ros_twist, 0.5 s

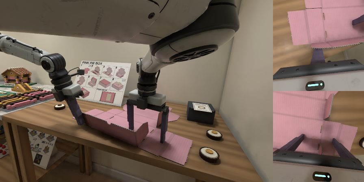R 605 -168 16, 9 0 -100, 1 -100 0, 128. L 502 97 26, 26 -15 -95, 1 -99 16, 0. Base. Camera 181 -379 301, 83 51 -24, 53 -84 4

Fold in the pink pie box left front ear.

right_twist: {linear: {x: 0.000, y: 0.000, z: 0.000}, angular: {x: 0.00, y: 0.00, z: 0.00}}
right_gripper: {position: 0.128}
left_twist: {linear: {x: 0.114, y: -0.044, z: 0.020}, angular: {x: 0.00, y: 0.00, z: 0.00}}
left_gripper: {position: 0.000}
cmd_vel: {linear: {x: 0.000, y: 0.000}, angular: {z: 0.000}}
